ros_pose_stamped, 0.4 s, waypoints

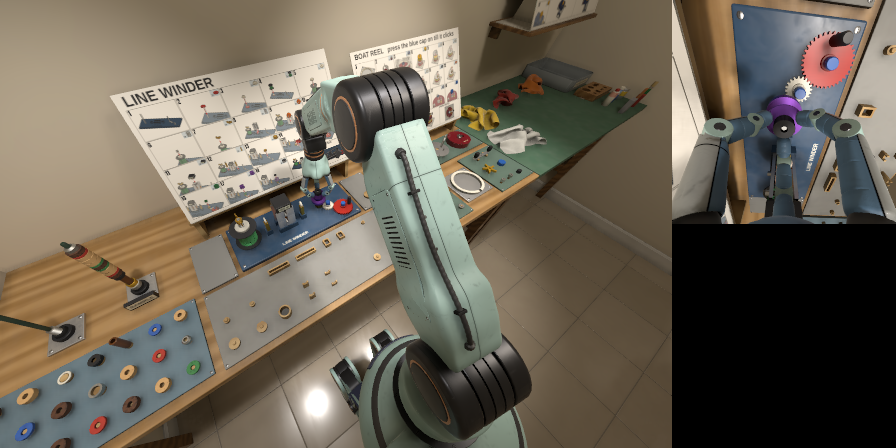R 562 -85 83, 0 0 -100, -91 41 0, 31, tips 0 -24 146, 21 12 146, -20 11 146. Base. Camera 37 171 669, 50 -32 -80, -53 -85 0
pose: {position: {x: 0.5619, y: -0.0853, z: 0.0828}, orientation: {x: 0.545, y: -0.839, z: -0.001, w: 0.002}}
gripper: {position: 0.0313}
thumb: {thumb_x: 0.0000, thumb_y: -0.0239, thumb_z: 0.1464}
index: {index_x: 0.0206, index_y: 0.0120, index_z: 0.1462}
middle: {middle_x: -0.0202, middle_y: 0.0114, middle_z: 0.1461}
base: {forward: 0.0000, left: 0.0000, turn_left: 0.000}

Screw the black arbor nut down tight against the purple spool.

pose: {position: {x: 0.5617, y: -0.0856, z: 0.0831}, orientation: {x: 0.543, y: -0.840, z: -0.001, w: 0.002}}
gripper: {position: 0.0180}
thumb: {thumb_x: 0.0000, thumb_y: -0.0179, thumb_z: 0.1465}
index: {index_x: 0.0148, index_y: 0.0089, index_z: 0.1462}
middle: {middle_x: -0.0144, middle_y: 0.0082, middle_z: 0.1462}
base: {forward: -0.0001, left: 0.0004, turn_left: 0.000}
